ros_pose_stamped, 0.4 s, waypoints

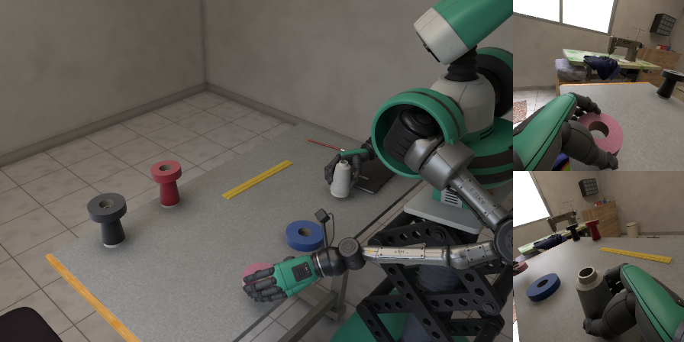R 327 26 805, -29 77 -57, 90 42 12, 50, tips 15 13 124, 21 77 125, 4 79 126, -12 78 121, -28 74 109. L 229 501 813, 77 5 -64, -7 -98 -17, 80, tips 16 0 126, 21 -89 126, 4 -99 125, -12 -96 122, -28 -93 107. Camera -307 1108 1615, 57 -62 -53, -73 -68 1
right_pose: {position: {x: 0.3274, y: 0.0265, z: 0.8049}, orientation: {x: -0.451, y: -0.763, z: -0.291, w: 0.360}}
right_gripper: {position: 0.0504}
right_thumb: {thumb_x: 0.0154, thumb_y: 0.0126, thumb_z: 0.1245}
right_index: {index_x: 0.0206, index_y: 0.0767, index_z: 0.1253}
right_middle: {middle_x: 0.0037, middle_y: 0.0793, middle_z: 0.1256}
right_ring: {ring_x: -0.0123, ring_y: 0.0781, ring_z: 0.1212}
right_little: {little_x: -0.0277, little_y: 0.0742, little_z: 0.1093}
left_pose: {position: {x: 0.2292, y: 0.5008, z: 0.8125}, orientation: {x: -0.903, y: 0.067, z: -0.420, w: 0.061}}
left_gripper: {position: 0.0797}
left_thumb: {thumb_x: 0.0158, thumb_y: 0.0003, thumb_z: 0.1259}
left_index: {index_x: 0.0207, index_y: -0.0894, index_z: 0.1262}
left_middle: {middle_x: 0.0036, middle_y: -0.0993, middle_z: 0.1251}
left_ring: {ring_x: -0.0124, ring_y: -0.0957, ring_z: 0.1218}
left_little: {little_x: -0.0277, little_y: -0.0934, little_z: 0.1073}

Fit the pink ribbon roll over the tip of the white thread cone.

right_pose: {position: {x: 0.3410, y: 0.0263, z: 0.8077}, orientation: {x: -0.507, y: -0.727, z: -0.315, w: 0.339}}
right_gripper: {position: 0.0355}
right_thumb: {thumb_x: 0.0159, thumb_y: 0.0335, thumb_z: 0.1214}
right_index: {index_x: 0.0210, index_y: 0.0665, index_z: 0.1244}
right_middle: {middle_x: 0.0039, middle_y: 0.0718, middle_z: 0.1243}
right_ring: {ring_x: -0.0127, ring_y: 0.0758, ring_z: 0.1216}
right_little: {little_x: -0.0277, little_y: 0.0740, little_z: 0.1093}
left_pose: {position: {x: 0.2632, y: 0.4897, z: 0.8445}, orientation: {x: -0.883, y: 0.195, z: -0.426, w: -0.003}}
left_gripper: {position: 0.0647}
left_thumb: {thumb_x: 0.0153, thumb_y: -0.0153, thumb_z: 0.1280}
left_index: {index_x: 0.0206, index_y: -0.0835, index_z: 0.1264}
left_middle: {middle_x: 0.0038, middle_y: -0.0915, middle_z: 0.1251}
left_ring: {ring_x: -0.0127, ring_y: -0.0925, ring_z: 0.1214}
left_little: {little_x: -0.0278, little_y: -0.0940, little_z: 0.1070}
